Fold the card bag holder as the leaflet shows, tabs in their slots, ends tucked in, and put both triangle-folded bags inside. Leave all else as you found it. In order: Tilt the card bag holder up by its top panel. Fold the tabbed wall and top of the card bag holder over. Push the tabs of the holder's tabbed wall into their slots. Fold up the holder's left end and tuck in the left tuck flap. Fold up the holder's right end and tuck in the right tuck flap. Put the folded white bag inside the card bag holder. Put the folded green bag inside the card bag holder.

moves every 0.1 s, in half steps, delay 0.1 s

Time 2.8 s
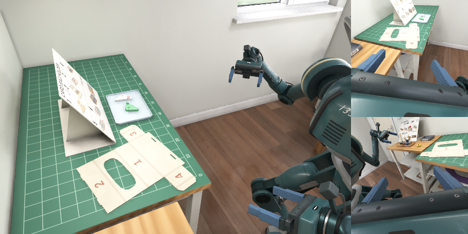C537 R575631488468521408406504534110e650668527 L556630345433536565574527562110e631675311

hold
B501499501
B502496505
B504491511
B506486516
B508481521
B510477525
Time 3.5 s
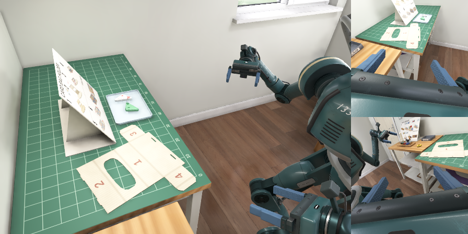C537 R572631489470521407405504531110e645668531 L557630346431536563572527564110e632675314

B512474530
B513471533
B514469537
B516466539
B517464542
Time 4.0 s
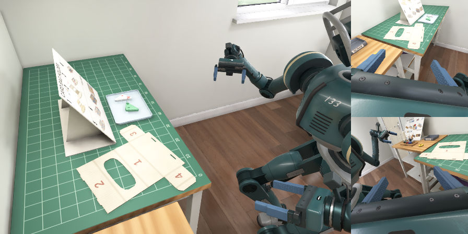C537 R558631494481521404402504520110e626668543 L559630349424536554564527572110e638675326

B518463543
B518463544
B518462544
B517463543
B517464542
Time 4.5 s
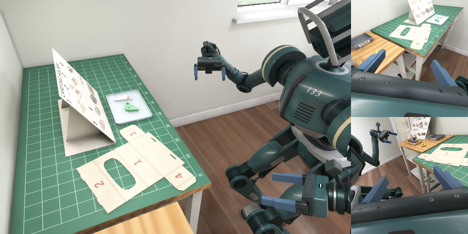C537 R538631497497521402400504504110e597668556 L562630354416536542552527581110e643675344

B516466540
B515467538
B514470535
B512473531
B510477527
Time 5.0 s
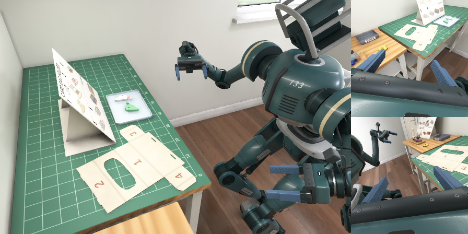C537 R519631497511521403401504490110e569668564 L564630359411536529539527588110e646675361

B509481522
B507485517
B505489512
B502494508
hold
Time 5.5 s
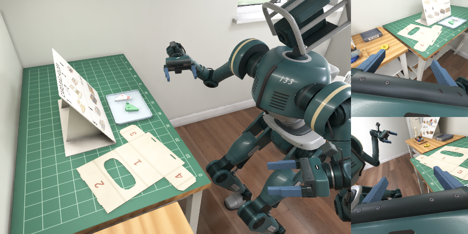C537 R509631496519521404402504482110e554668566 L564630362409536522533527591110e646675370

hold
hold
hold
R495496491502502485490 L480502502503492495460
R488490480503506468500 L457504502509480487460
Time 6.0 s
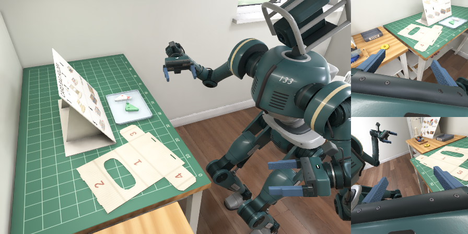C537 R509631495519521404402504481110e553668566 L565630362409536522532527591110e646675370

R479484469506508448500 L428506504512468478460
R475480462508510431500 L409506507517460472460e449444429
R471478456508512425500 L398510508519456472462e420438431
R471480456507512423500 L398512508520454474500e394442449
R469480457507510423500 L398514508518454474500e371452472
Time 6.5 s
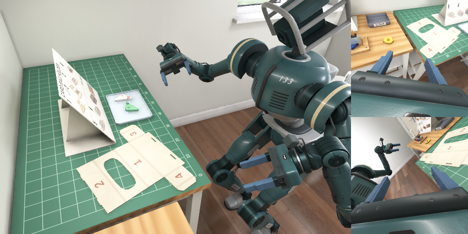C537 R503627487521516404415552490100e546660570 L545632363415552502508511599072e635664357

R469480457509508421500 L398514513518454476500
R468480459508508419500 L397518517518458476500e372452503
R468480459508508419500 L396522521517462479500e394436501
R466482462510506418500 L398526521513464480500e406430506
R464484462510504418500e464484477 L400530522512466482500e411430515
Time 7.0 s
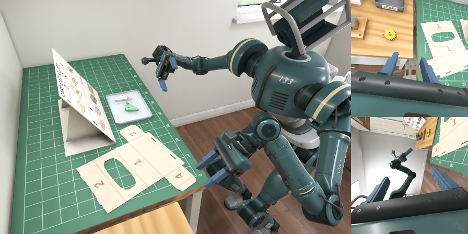C537 R495622475523508403471596501100e536650570 L518637367432571481470497595052e603651354

R465488464508502419500 L401532524510470485500e417432522
R465488464509502421500 L401536526508474485500e419434531
R464488467509502421500 L401538526506478486500e419450550
R462490469509500421500 L402538528505480488500
R460494470506498419500 L404540529503482489500
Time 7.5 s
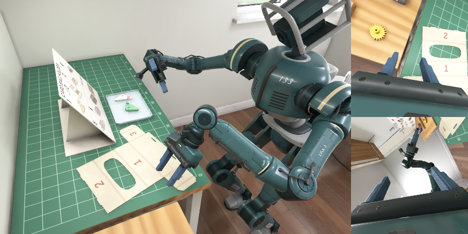C537 R486618466524499403544589510100e527647563 L491646373451582472446496584052e580634361

R460494470506496419500 L410540528502484491500
R461494472508494419500 L427532523500488494500
R459494474508494419500 L449524517501492496500
R459496474506494419500 L472512510499496498500
R458498477505492422500
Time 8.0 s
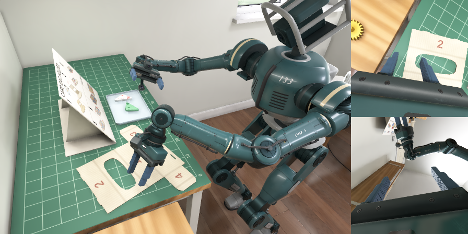C537 R475616458523488403592535518100e520645555 L471655379462587468435500576052e563626382

R458500477505488422500
R458500477504488420500
R456500477502488420500
R459500479501486425500
R466502483501488439500
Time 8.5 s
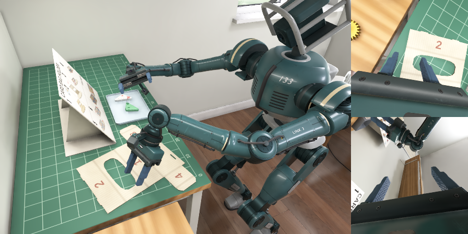C537 R464616452520476405589464527100e515643545 L469656380462586467435500576052e562625384

R476502488503490458500
R488500495502494477500
hold
hold
L501512502
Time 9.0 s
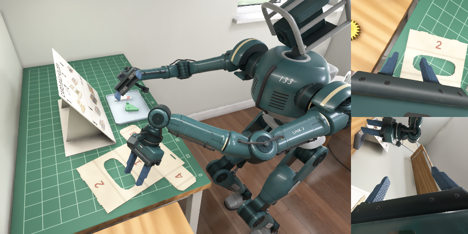C537 R459616449518471406569436533100e512642540 L469656380462587467435500576052e562625384

L501524504
L499540504
L499550504
L499552504500502500500e507514494
L499548504e506506492
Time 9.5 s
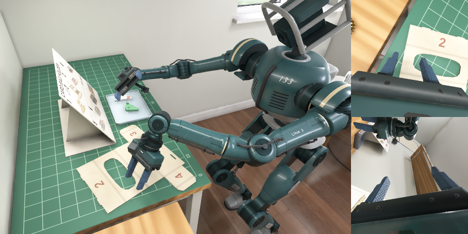C537 R459616449518471406569436533100e512642540 L469663381462587467435500576052e563629385

L501538502
L501530502
L500520500
L500514500
L500508500
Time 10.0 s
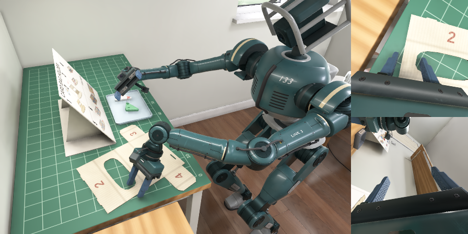C537 R459616449518471406570436532100e512642540 L469673381462587468435500576052e564631384

hold
R498502499
hold
L500508500499500498477
hold
hold
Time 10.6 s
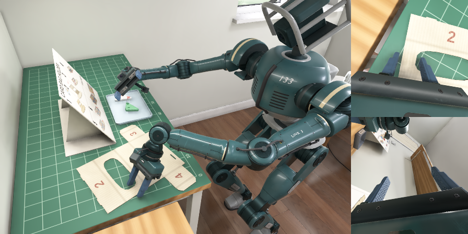C537 R459616449518471406570436533100e512642540 L469673382461586468435500576044e564632384

hold
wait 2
L503506495499500498494
L503496495497502503500
L502484499493506506500
L498464509489514513500
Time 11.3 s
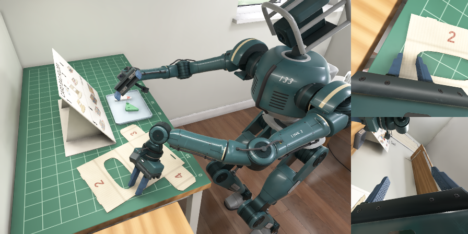C537 R459616449518471406570436533100e512642540 L469673382460586467436500577033e564632383

L496450516485520521500
L501442518482522526500
L506438521481522528500
L513430523481520535500e535490446
L522426525479516537500e535478446
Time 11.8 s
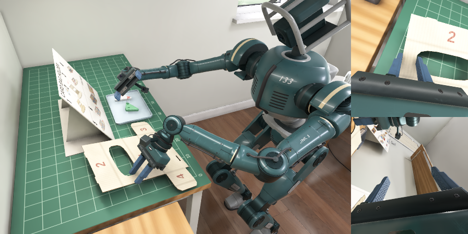C537 R459616449518471406570436533100e512642540 L470660385439571464450500586033e570633373

L530424525480512539500e532470451
L536428525480506541500e528462459
L538436523484504538500e521436465
R500500500e500500500 L536446523485502533500e509384479
Re502506499 L533454520487500529500e500350500
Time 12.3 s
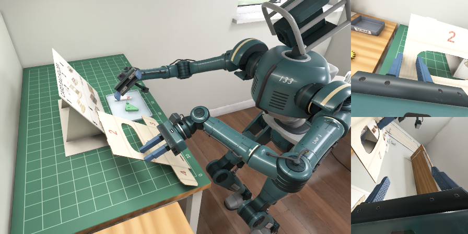C537 R459616449518471406570436533100e512642540 L478641392416537461458500591033e578623361

L530462512490500524500e498354521
L524474506492498517500e496394530
L513488501e498442521
Le498482509
hold
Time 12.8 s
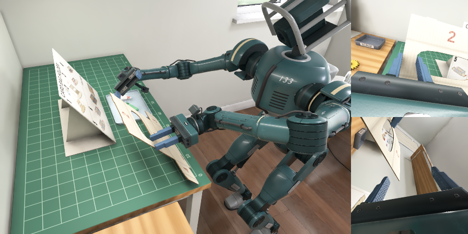C537 R459616449518471406570436533100e512642540 L485633395411517458458500591033e578593364

hold
R488506480499500498460
R476512461501500498460
R470516446501500498460
R472514444501500496460
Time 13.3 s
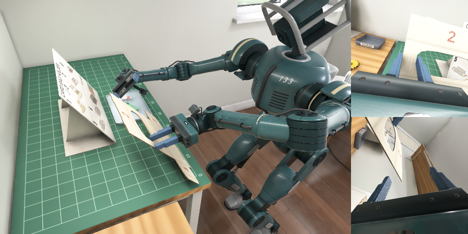C537 R456618445517471406569435532089e511642535 L485633395411517458458500591033e578593365

R484506442501500498460
R497494445502500499460
R503490453500500500460
R504492463500500500460
R502496479500502500460
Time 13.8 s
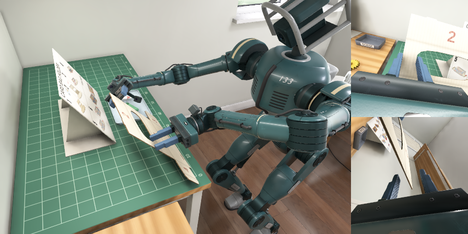C537 R453618430518472406568434533044e508639521 L485633395411517458458500591033e578593365

R500498494500502500466
hold
hold
hold
hold
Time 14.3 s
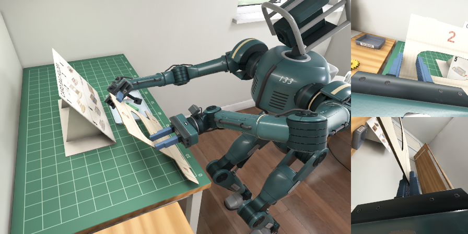C537 R453618428517472406568434532003e508639519 L485633395411517458458500591033e578593364

L500500500500500500516
hold
hold
hold
L504498501
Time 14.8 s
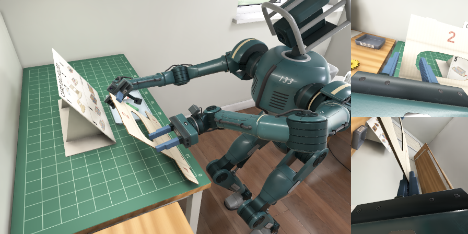C537 R453618428517472406568434532002e508639519 L485633395411517458458500591049e578593364

L509494504
L523496506496504495500
L540508507492508488500
L555530505486514479500
L566556500480520473500e538482473
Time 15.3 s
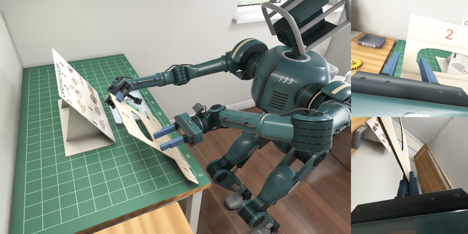C537 R453618428517472406568434532002e508639519 L490633396410520461461504592049e580591363

L574572498476524465500
L578578497473526464500
L569576495476524465500
L552570492481518470500e523514479
L529556492486512479500e509510489
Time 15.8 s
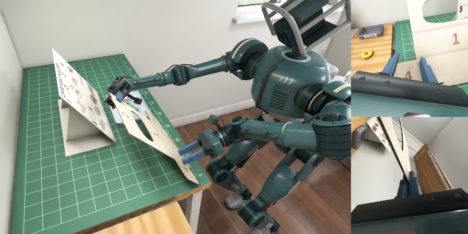C537 R453618428517472406568434532002e508639519 L509651395412539473486532594049e590589355

L506540492493508490500e491486513
R500500500499500502500 L491524498500506494500e495500504
R500502500498500507500 L485518498507506494500e525568462
R501506498493500512500 L485520485511506495500e550606440
R501510498489500520500 L486522479517510495500e552588456
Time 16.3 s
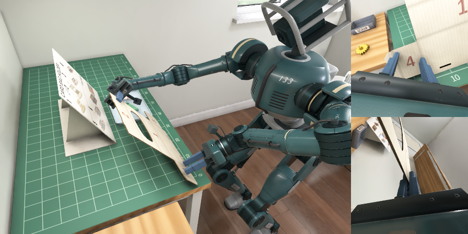C537 R453618428518471406569436533002e507639519 L511660395415548479498538593049e592595352

R507516502487498527500 L484526486523512493500e544550471
R514522506488498530500 L484534488527512492500
R521530509488498530500 L487540489529510492500
R527536509488496530500 L490546488529506492500e520534490
R529534508489494528500 L495546491525504493500e520542490
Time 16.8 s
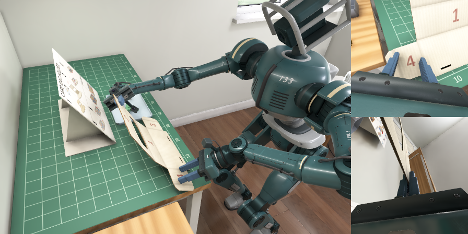C537 R455622429523466409583458537002e508641514 L507666391416554499509517598048e603608344

R527528509490494522500e500508494 L500542494521502492500e515536494
R529516515486496525500e507516502 L501532496513500494500e508524498
R537500519481498537500 L501524498505500495500e502514499
R541492520479498543500 Le498504501
R543494519478498548500
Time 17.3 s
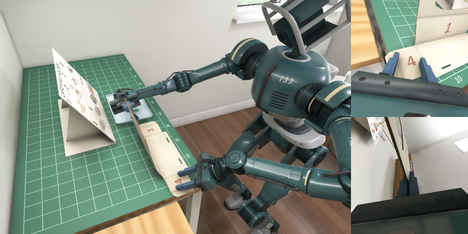C537 R463627432534463414590487541002e510646515 L506671390417555510512500599049e608615342

R543498519477498550500
R541502520477498550500 L502520499
R543504519477498552500
R543510521475498557500
R543516521473498560500
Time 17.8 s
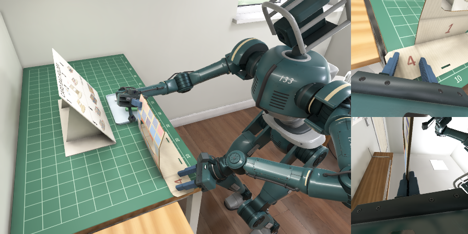C537 R474627437551465421585535539002e511648518 L506671390418556510512500599049e607615342

R541518520472498562500
R540524518472498562500
R538528516472498562500
R533534515474498562500
R531538514473500560500
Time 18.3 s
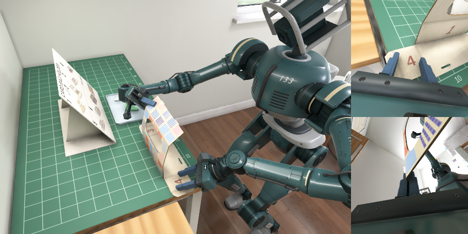C537 R485631443567479429551582524002e512650521 L506671390418556510512500599049e607615342

R527540513471500560500
R524544512472500562500
R519544509471500565500
R515544508469500565500
R510544506469500565500
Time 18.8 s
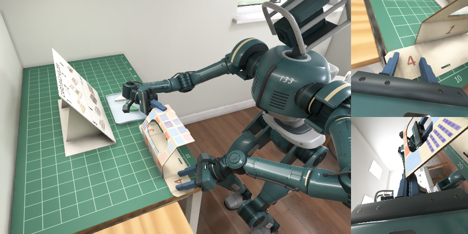C537 R493640446573501432498600499002e514652526 L506671390418556510512500599049e607615342

R507544504469500565500
R505542503469500565500
R501540502469500565500
R498540501469500565500
R494540500468500563500e523526521
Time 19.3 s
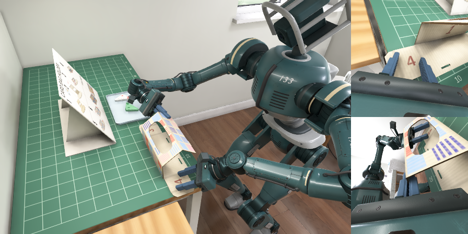C537 R496651448566524429443578474002e517656532 L506671390418556510512500599049e607615342

R493534498472500556500
R493524498477500542500
R493516498482500530500
R493514498484500525500
R493514498484500525500
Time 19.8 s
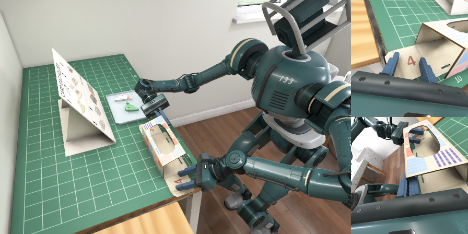C537 R495659447552536423416539462002e522660537 L506671390418556510512500599049e607615342

R493514498482500526500
R493512498483498528500
R493512498482498526500
R496510499487498518500
R496504499492500509500
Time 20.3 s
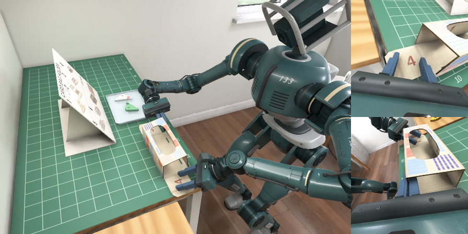C537 R494663447543539418410512458002e525663539 L506671390418556510512500599049e607615342

hold
R498500501496498499500
R498500501
hold
R498504501494498502500
R498514501492498509500
